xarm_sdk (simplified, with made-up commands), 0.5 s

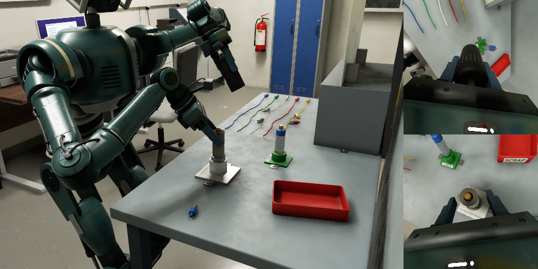R 468 -45 119, 54 34 -77, 53 -85 0, 64. L 402 186 250, 51 1 -86, 75 -49 44, 49. Base. Camera 845 -855 494, -43 82 -38, 89 46 -1
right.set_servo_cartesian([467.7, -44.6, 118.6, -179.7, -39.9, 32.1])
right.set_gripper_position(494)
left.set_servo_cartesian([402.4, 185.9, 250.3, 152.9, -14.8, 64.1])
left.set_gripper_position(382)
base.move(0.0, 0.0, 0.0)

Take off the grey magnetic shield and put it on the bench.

right.set_servo_cartesian([484.3, -34.4, 94.9, -179.7, -40.1, 32.0])
left.set_servo_cartesian([391.9, 218.4, 252.6, 149.8, -18.1, 60.6])
left.set_gripper_position(276)
base.move(0.1, 0.0, 0.0)
